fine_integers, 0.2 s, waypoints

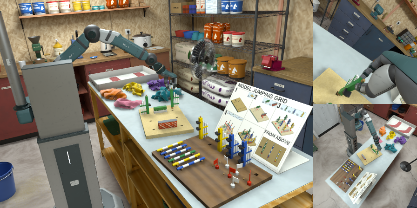R -56 -678 169, -2 -2 -100, -17 -99 2, 3, tips 17 33 124, 17 57 126, 7 45 63. Base. Camera -1477 -114 684, 88 -28 -37, -33 -94 -7
-5628,-67817,16897,31106,-2607,-308,316,1693,3279,12406,1711,5737,12557,674,4454,6290,0,0,0

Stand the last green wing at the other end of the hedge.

-5494,-67872,16183,31106,-2592,-289,0,1789,4872,11906,1905,4099,11922,674,4460,6288,-3,0,-1
